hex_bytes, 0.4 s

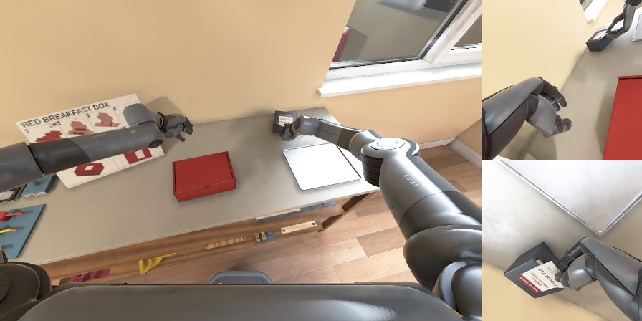R 238 588 685, -15 22 96, -4 97 -23, 0, tips 17 42 123, 24 53 124, 6 55 124, -13 50 121. L -238 504 531, 6 99 13, -42 14 -90, 26, tips 17 -27 123, 25 -68 124, 6 -70 124, -15 -70 121. Base. Head 0 52. Camera 669, 0 79 62, 100 0 0

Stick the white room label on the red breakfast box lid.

7B4675736800800800FFF8008008008008008008008008008027ED7F9800800800800800800C888007D27FC7FD8287FE80082A80080581A800800800800800800
